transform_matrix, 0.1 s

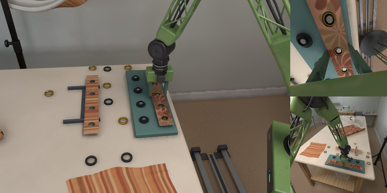R 682 -103 34, 0 0 -100, -88 -47 0, 57. Base. Camera 436 830 784, 24 -74 -62, -94 -34 4
matrix: 0.472 -0.882 0.001 0.682 -0.882 -0.472 -0.001 -0.103 0.001 -0.001 -1.000 0.034; gripper: 0.057
base: 0.000 0.000 0.000

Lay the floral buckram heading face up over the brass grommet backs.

matrix: 0.472 -0.882 0.001 0.682 -0.882 -0.472 0.000 -0.103 0.001 -0.001 -1.000 0.027; gripper: 0.053
